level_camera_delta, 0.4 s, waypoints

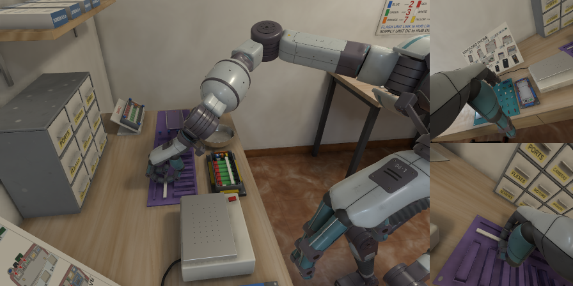R -166 608 668, -5 100 0, -100 -5 -3, 0, tips 24 46 134, 27 71 137, 9 54 93. L 193 351 245, 0 100 0, 95 0 31, 119, tips 22 14 152, 30 -130 154, 6 -130 154. Base. Camera 621, 0 56 83, 100 0 0

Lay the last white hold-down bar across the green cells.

R500480500500500500501t501505498i501496497m500500493 L500500500 B500500500
